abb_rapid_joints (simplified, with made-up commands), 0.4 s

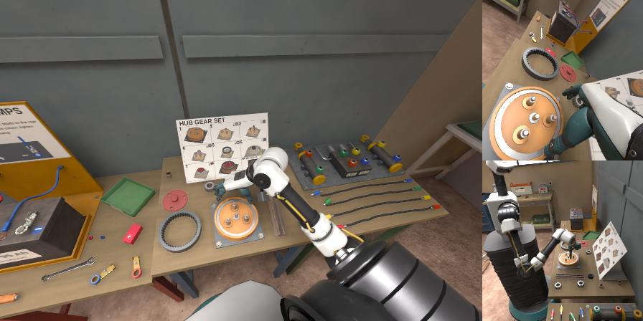R joints 3 33 130 55 -87 -21, 395 -232 84, -1 1 -100, 65 76 0, 96, tips 15 -12 123, 23 106 124, 7 106 125, -10 41 66, -21 39 60. Torso joints 292. Base. Camera 98 -48 648, 57 -39 -72, -53 -85 4
MoveAbsJ [2.5,33.2,130.0,54.6,-86.9,-21.3], v10, fine, tool0;
g_MoveTo 96.0;
Set_thumb [15.0,-12.0,122.9];
Set_index [23.3,105.7,124.2];
Set_middle [6.5,106.2,125.1];
Set_ring [-9.7,40.6,66.3];
Set_little [-21.0,38.7,59.8];
Set_torso [292.5];
Set_base [0.0,0.0,0.0];

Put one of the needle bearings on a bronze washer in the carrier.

MoveAbsJ [4.0,42.0,126.9,62.0,-82.4,-19.1], v100, fine, tool0;
g_MoveTo 71.4;
Set_thumb [15.0,5.0,123.9];
Set_index [23.4,90.9,125.2];
Set_middle [6.4,90.8,125.3];
Set_little [-20.8,38.7,59.9];
